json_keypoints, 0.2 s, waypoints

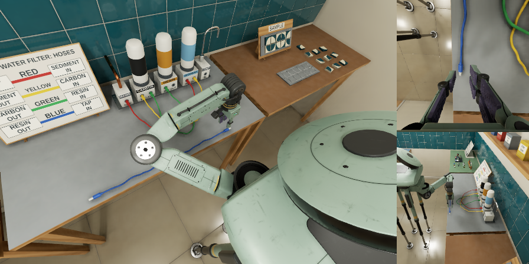R 522 -153 939, 1 -17 -99, 100 7 0, 30. Base. Camera 195 289 1616, 42 -36 -83, -52 -84 11
{"arm": {"points": [520.4, -132.3, 1056.9, 496.8, -154.4, 938.7, 546.3, -151.1, 938.7]}, "base": [0.0, 0.0, 0.000]}

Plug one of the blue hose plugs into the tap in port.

{"arm": {"points": [511.3, -140.1, 1048.9, 487.0, -161.5, 930.7, 536.6, -160.2, 930.7]}, "base": [-0.2, 0.3, 0.001]}
